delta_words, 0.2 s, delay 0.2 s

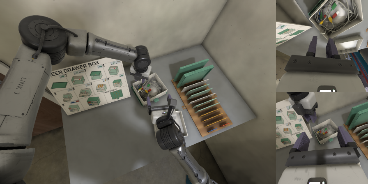R 94 535 200, -11 32 94, 99 0 11, 85. L 13 601 352, 0 100 0, 94 0 -33, 30. Base. Head 17 66. Camera 803, 0 91 41, 100 0 0

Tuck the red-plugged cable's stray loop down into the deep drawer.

R right 0 tipaway 0 L left 1 down 11 near 7 ccw 17 B500500500
